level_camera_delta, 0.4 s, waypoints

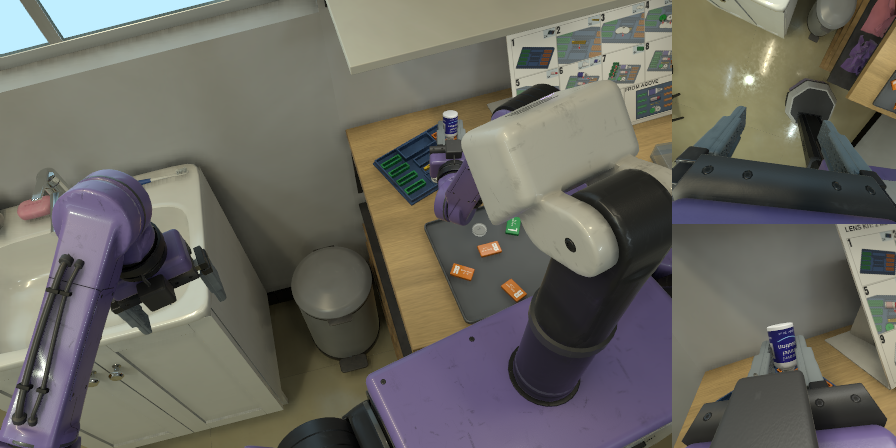R 126 899 851, 6 3 100, 100 0 -6, 31. L -295 623 321, 0 100 0, 92 0 40, 94. Base. Camera 1827, -12 82 56, 99 14 0

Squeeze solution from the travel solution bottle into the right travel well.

R500500500500500500470 L500500500 B500500500
